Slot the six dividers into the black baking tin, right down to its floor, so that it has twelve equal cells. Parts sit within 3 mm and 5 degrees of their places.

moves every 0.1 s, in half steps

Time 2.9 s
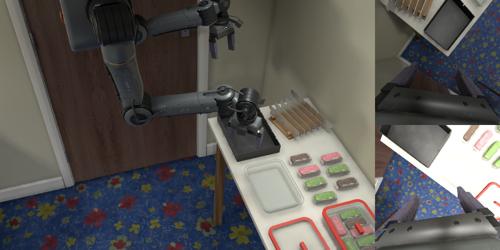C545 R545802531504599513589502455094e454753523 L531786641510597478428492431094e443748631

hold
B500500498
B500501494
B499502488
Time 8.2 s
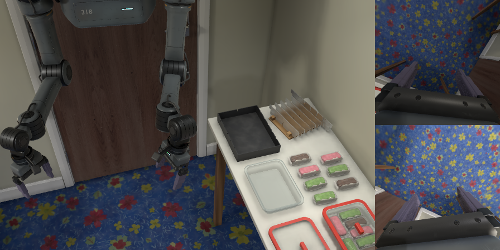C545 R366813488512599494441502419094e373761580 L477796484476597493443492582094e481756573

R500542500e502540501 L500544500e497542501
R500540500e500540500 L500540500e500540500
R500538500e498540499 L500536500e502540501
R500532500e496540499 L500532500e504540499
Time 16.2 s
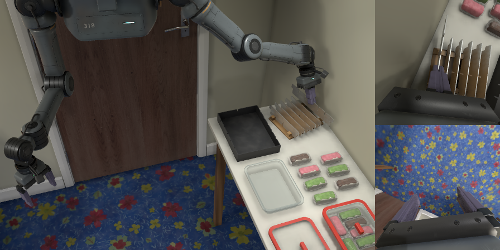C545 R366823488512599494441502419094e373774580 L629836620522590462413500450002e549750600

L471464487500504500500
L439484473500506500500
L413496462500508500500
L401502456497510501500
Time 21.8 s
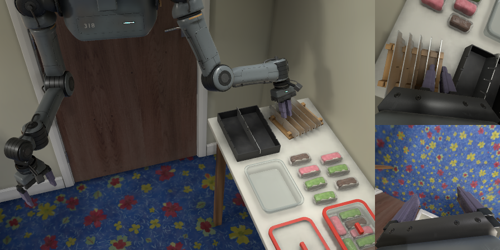C545 R366823488512599494441502419094e373774580 L598838600521590462413500451017e521762572

hold
L500502500
hold
hold
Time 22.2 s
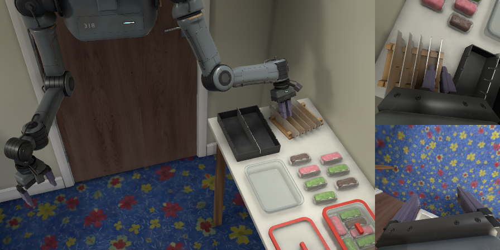C545 R366823488512599494441502419094e373774580 L598838600521590462413500451017e521762572

L502510494501500498500
L504524489
L507530485
L509530486
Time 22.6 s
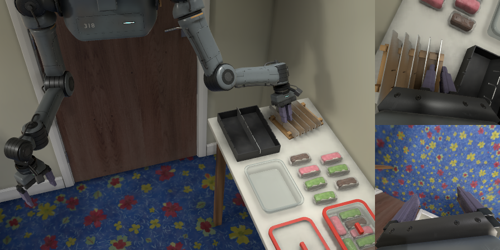C545 R366823488512599494441502419094e373774580 L600843597522590462413500451017e523760570

L507526490
L504518493
L503508497
L501502498
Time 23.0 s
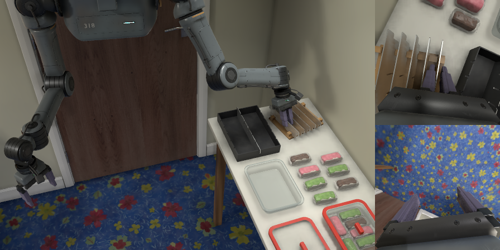C545 R366823488512599494441502419094e373774580 L600846596522590462413500451017e526759570

hold
L500500500500500500484
L500500500
hold
hold
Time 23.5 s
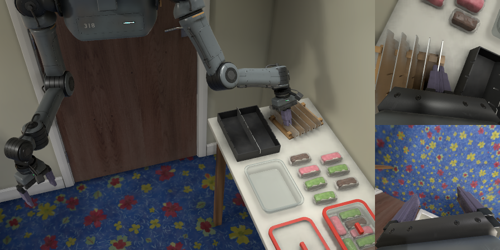C545 R366823488512599494441502419094e373774580 L600846596522590463413501451003e525759570

hold
hold
L500486500
L500468500
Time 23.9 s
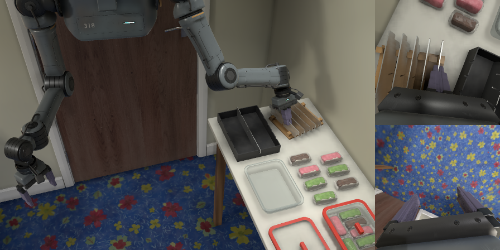C545 R366823488512599494441502419094e373774580 L600844596522590463413501451001e525759569

L499452502
L499442502500498500500
L495448503500494500500
L489462503500488500500
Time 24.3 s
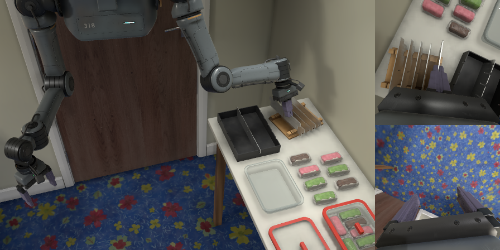C545 R366823488512599494441502419094e373774580 L600833596523590464415501448001e520761569

L477480507500478500500
L467494511500470500500
L464500514500466500500
L464502516500464500500
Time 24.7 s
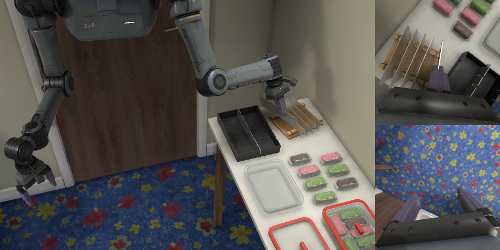C545 R366823488512599494441502419094e373774580 L593831598530590469427501432001e516759562

L464500516500464500500
L462500515499464502500
L462500515499464502500
L464500516500466500500
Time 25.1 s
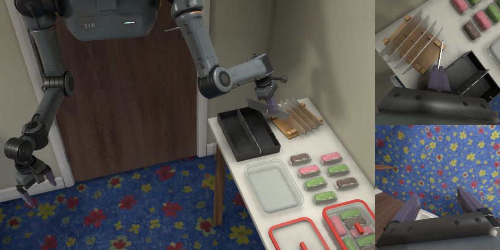C545 R366823488512599494441502419094e373774580 L585831602537590478449500414001e517750550

L462500515500466500500
L462500515500464500500
L462502515500464500500
L460502515502464501500e530446478
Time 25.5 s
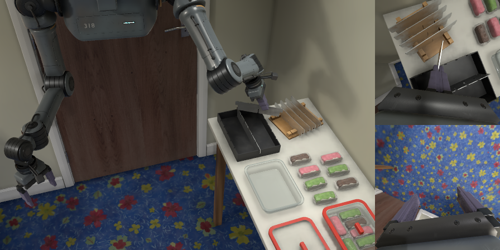C545 R366823488512599494441502419094e373774580 L575831606543590490477500403001e525736542

L459502516501464503500e491474476
L459502516499466502500e438512476
L457506516500466500500e406534479
L457508516500464500500e402534486
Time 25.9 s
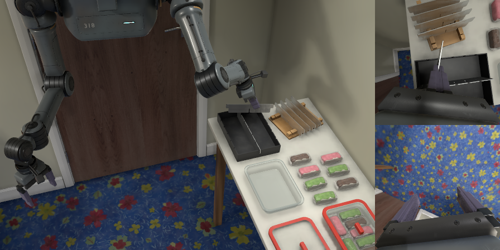C545 R366823488512599494441502419094e373774580 L566832610543590502503500400001e514737537

L460508515500464500500e413526491
L464508516501466498500e430518497
L471508512501472498500e452510500
L481506507500482500500e473506500
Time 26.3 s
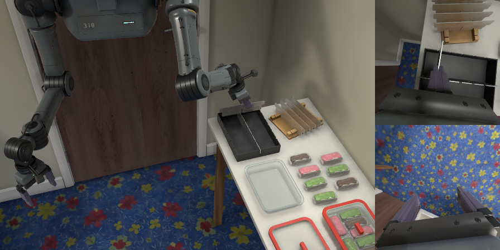C545 R366823488512599494441502419094e373774580 L559834613542590512526500403001e498741536

L493504502e489504501
hold
hold
hold
L502506501e494508506
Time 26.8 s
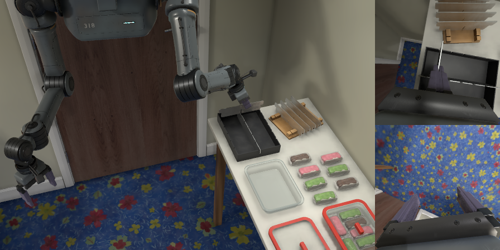C545 R366823488512599494441502419094e373774580 L558834613542590512528500404001e497742536

L502514501e486516512
L500526500e476524517
L500534500e470530522
L500536500e469530526
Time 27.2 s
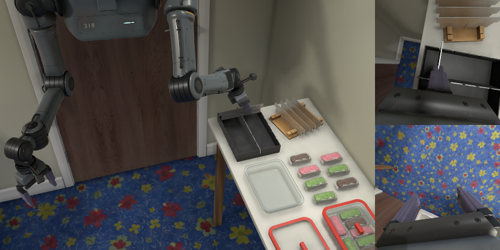C545 R366823488512599494441502419094e373774580 L559840613542590512528500404001e492746540

L500536500e471528526
L500532500e478524524
L500526500e484518518
L500518500e485514514
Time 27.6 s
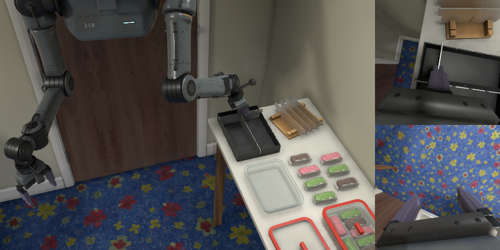C545 R366823488512599494441502419094e373774580 L559846613542590512528500404001e487752545

L500510500e486510512
L500504500e491506508
hold
hold
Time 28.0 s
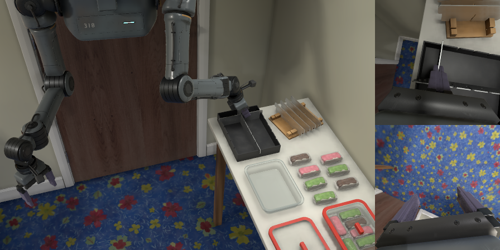C545 R366823488512599494441502419094e373774580 L559848613542590512528500404001e485753547

hold
L498502499497500501515
hold
L498502499500500500500
hold
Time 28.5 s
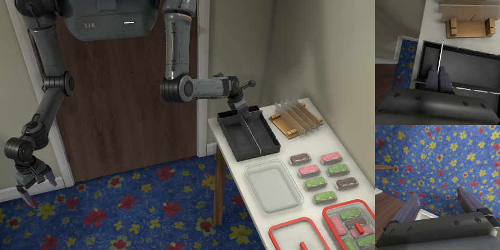C545 R366823488512599494441502419094e373774580 L559848613542590512528500404015e485753547

hold
L502498501
hold
hold
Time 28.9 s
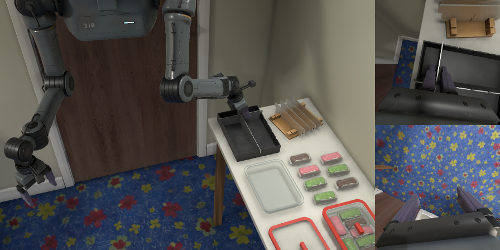C545 R366823488512599494441502419094e373774580 L559848613542590512528500404016e485753547

hold
hold
L500484500
L500468500
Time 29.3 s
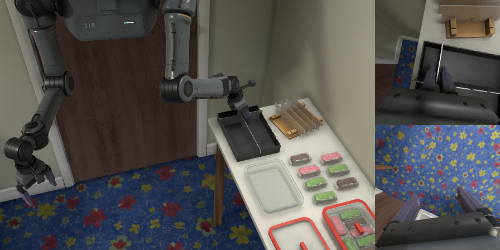C545 R366823488512599494441502419094e373774580 L559847613542590512528500404016e485753546

L501460498
L501456498
L507466498500506500500
L516478497500512500500
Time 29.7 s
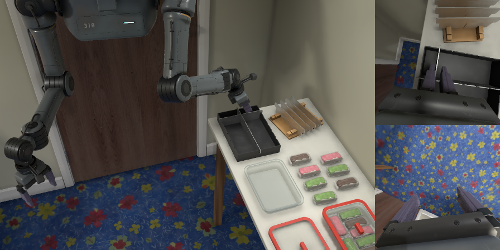C545 R366823488512599494441502419094e373774580 L559838613542590511526500403016e483750544

L528488496500522500500
L540490494500532500500
L544492493500534500500
L545494491500536500500
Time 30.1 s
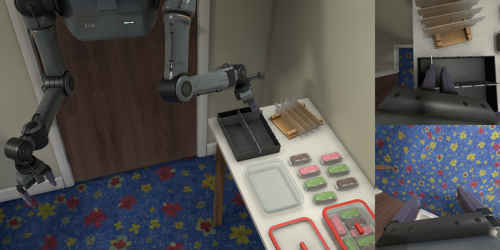C545 R366823488512599494441502419094e373774580 L567836611543590502505500400016e485755549

L545494491500536500500
L543494490500536500500
L545496491500536500500
L543498490498536499500
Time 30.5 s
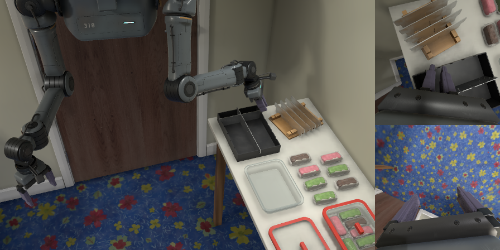C545 R366823488512599494441502419094e373774580 L577835609542590490477500403016e488761557

L543498490498536499500
L543498490500534500500
L542500492500534500500
L542502492500536500500
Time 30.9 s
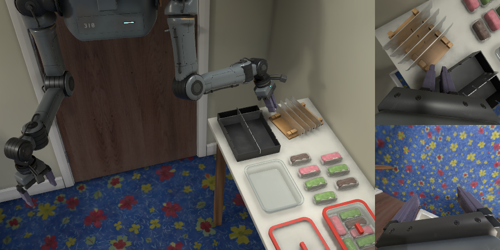C545 R366823488512599494441502419094e373774580 L586835607538590479452500412016e496765564

L543504490501536498500
L542504492498536499500
L542506492498536499500
L542506492500536500500
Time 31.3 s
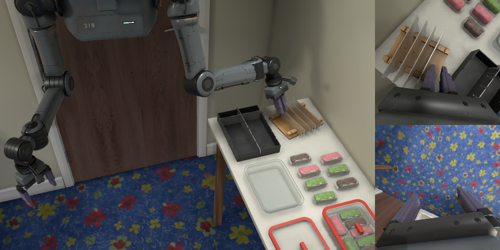C545 R366823488512599494441502419094e373774580 L596836605531590469429500429016e506767572

L540508492500536500500
L538508493500532500500
L529504494500524500500
L518502497500516500500
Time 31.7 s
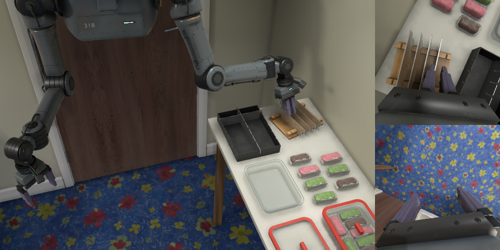C545 R366823488512599494441502419094e373774580 L604837603522590463414500448016e515767581

L507502498
hold
hold
hold
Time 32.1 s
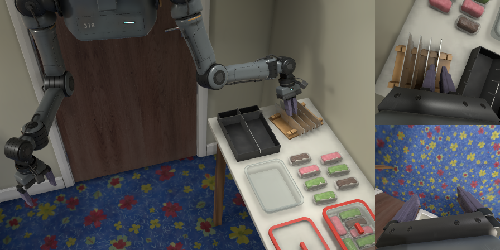C545 R366823488512599494441502419094e373774580 L605838603521590462413500451016e516767582

L502512494499500497500
L506524489
L507532485
L509532486
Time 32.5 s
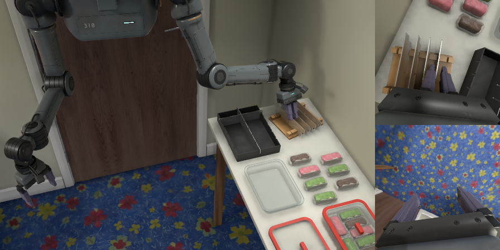C545 R366823488512599494441502419094e373774580 L606843601522590462413500451016e517767582

L506526489e500504515
L504518493
hold
hold
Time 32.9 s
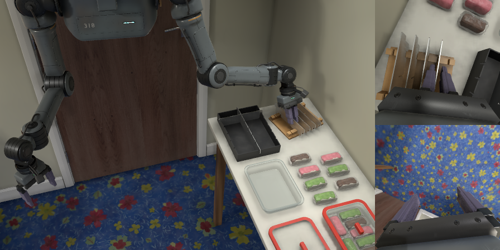C545 R366823488512599494441502419094e373774580 L607846599522590462413500451016e517768585

L500500500500498500484
hold
L500500500
hold
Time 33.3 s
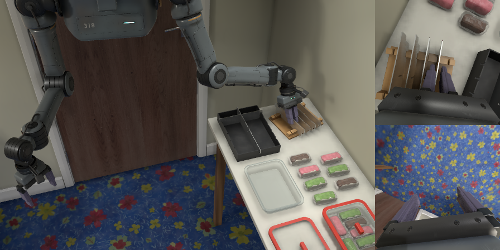C545 R366823488512599494441502419094e373774580 L607846599522590462413500450008e517768584

hold
hold
hold
hold
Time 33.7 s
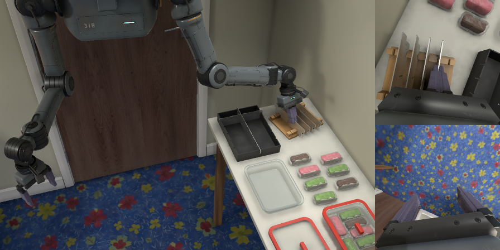C545 R366823488512599494441502419094e373774580 L607846599522590462413500450001e517768584

L500484500
L500468500
L501452498
L498442499
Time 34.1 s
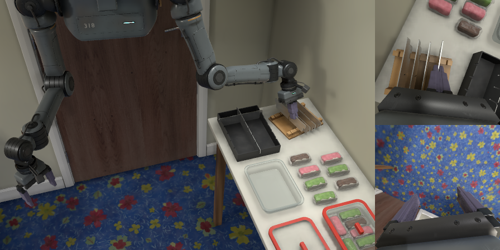C545 R366823488512599494441502419094e373774580 L607840599522590462413500450001e516767582

L494448500500496500500
L487464500500488500500
L475482500500478500500
L464494501500470500500
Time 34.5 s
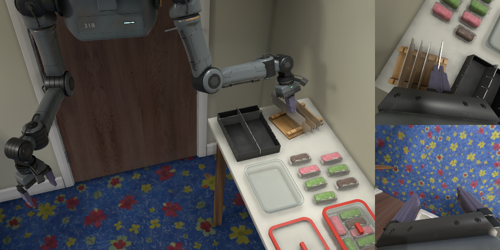C545 R366823488512599494441502419094e373774580 L603831600527590465420501440001e512767576

L460500500500466500500
L460500502500464500500
L460500502500464500500
L460502502500464500500
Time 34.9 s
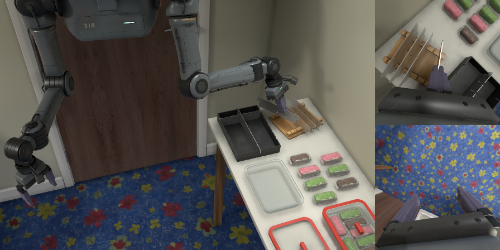C545 R366823488512599494441502419094e373774580 L595831600535590472437501423001e500766568

L460502502500464500500
L457500503500464500500e444492478
L457500503500466500500e445492481
L459500504500466500500e450488478
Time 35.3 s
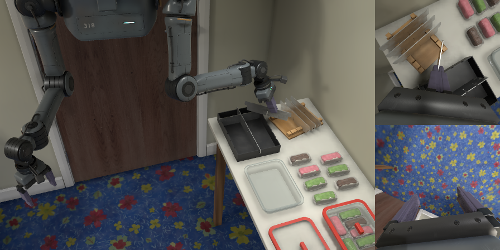C545 R366823488512599494441502419094e373774580 L584831601542589484463500407001e488764562

L460500502500464500500e455482475
L458500501499464502500e458480474
L457502503499464502500
L457504503502464501500
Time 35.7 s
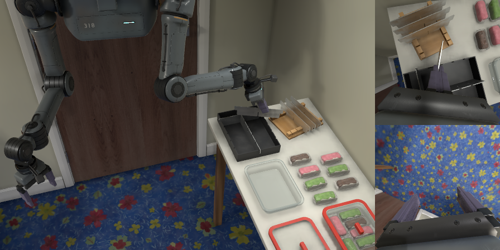C545 R366823488512599494441502419094e373774580 L575831601544590496491500400001e479760556

L457506503502466501500
L457508503500466500500e485466460
L457510503500464500500e501458450
L458510501500466500500e499462458
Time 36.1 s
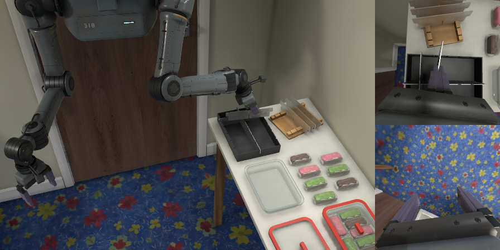C545 R366823488512599494441502419094e373774580 L565833602544590508518500402001e475752547

L468508502500474500500
L480506502500484500500
L492504500
L498502499
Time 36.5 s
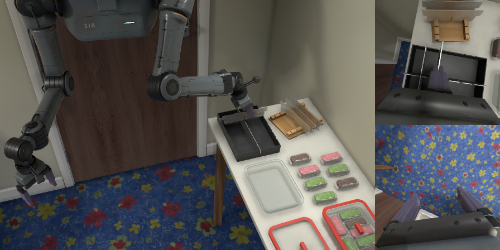C545 R366823488512599494441502419094e373774580 L561834602543589512528500404001e474748544

L500500500501500503500
hold
L501500498500500500500
L500500500
